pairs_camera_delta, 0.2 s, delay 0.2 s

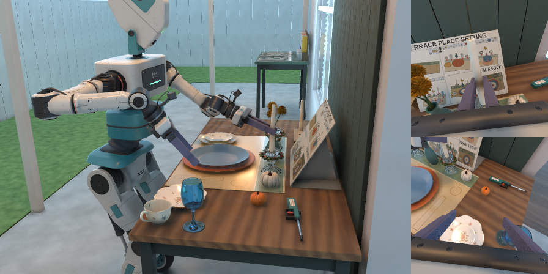R -48 59 1385, 62 70 35, 18 30 -94, 128. L 275 -26 1658, 89 43 -15, -29 30 -91, 18. Base. Camera 679, -3 -95 -31

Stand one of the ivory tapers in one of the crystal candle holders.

R: position x=+1 y=+1 z=+0 rotation rx=+0.0 ry=+0.0 rz=+0.1 | L: position x=+2 y=+24 z=+7 rotation rx=+0.4 ry=-0.2 rz=+0.3 grip=-18 | base forward=+0 left=+0 turn_left=+0.0
